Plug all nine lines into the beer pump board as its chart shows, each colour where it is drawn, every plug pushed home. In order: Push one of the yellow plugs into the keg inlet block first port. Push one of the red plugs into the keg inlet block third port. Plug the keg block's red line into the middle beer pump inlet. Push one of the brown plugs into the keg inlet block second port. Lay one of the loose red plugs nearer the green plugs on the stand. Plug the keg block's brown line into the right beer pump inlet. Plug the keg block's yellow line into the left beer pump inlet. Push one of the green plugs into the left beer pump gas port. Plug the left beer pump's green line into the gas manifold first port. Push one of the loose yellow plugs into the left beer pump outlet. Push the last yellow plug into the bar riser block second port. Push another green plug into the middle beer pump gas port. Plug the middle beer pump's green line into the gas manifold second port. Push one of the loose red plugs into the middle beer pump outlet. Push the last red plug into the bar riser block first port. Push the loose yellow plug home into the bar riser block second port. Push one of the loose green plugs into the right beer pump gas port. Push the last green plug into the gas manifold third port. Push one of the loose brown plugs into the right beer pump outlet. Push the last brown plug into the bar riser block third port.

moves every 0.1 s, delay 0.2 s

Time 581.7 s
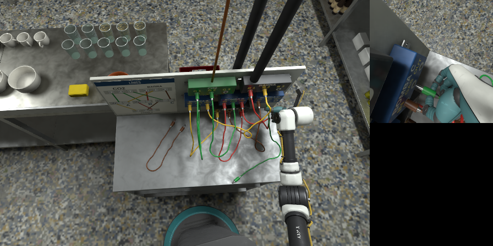C569 R594748360430559541569570516004t519533606i518558607m506545562r490544556l477542551e596721257

R500498500
R499498501
R499497503
R499497504
R499497503
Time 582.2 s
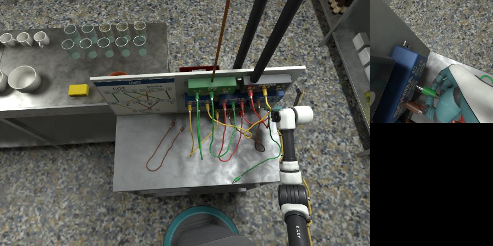C569 R594749361430559541569571515004t519533606i518558607m506545562r490544556l477542551e595720258

hold
R499498499500500500500t500511495i502489494
Rt501513493i503487492l501500500
Ri503487493
R499496499499501500500t500509495i502490494
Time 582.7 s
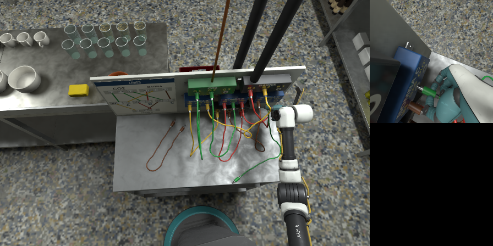C569 R594749362430559541569571515003t518534606i518558607m506545562r490544556l478542551e595719259

R500493500498502500500
R500493502498502500500
R499494503498502500500t501512494i503487493
R498495505498503500500t501514493i503485491
R498495508497503499500t502516491i503483489
